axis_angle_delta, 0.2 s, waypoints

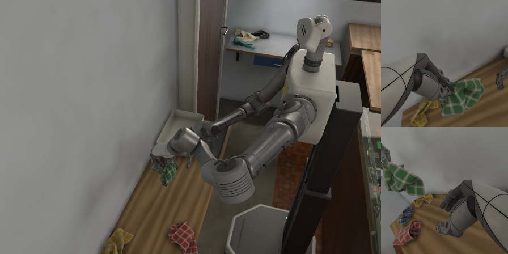R 529 155 134, -28 87 -41, 95 31 0, 36, tips 14 25 134, 25 76 135, 7 77 135, -11 77 131. L 557 318 313, 0 -10 -99, -100 0 0, 0, tips 17 -42 135, 26 -54 136, 6 -54 136, -12 -52 131. Base. Camera 178 1222 1371, 21 -72 -66, -96 -29 1

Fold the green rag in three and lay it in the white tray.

right position: 0.0 0.0 0.0; thumb: 0.0 0.1 0.0; index: 0.0 0.0 0.0; middle: 0.0 0.0 0.0; ring: 0.0 0.0 0.0
left position: 0.0 0.0 0.0; thumb: 0.3 -2.7 -1.1; index: -0.5 1.4 -0.6; middle: -0.1 0.7 -0.4; ring: 0.0 0.0 0.0
base: 0.0 0.0 0.0
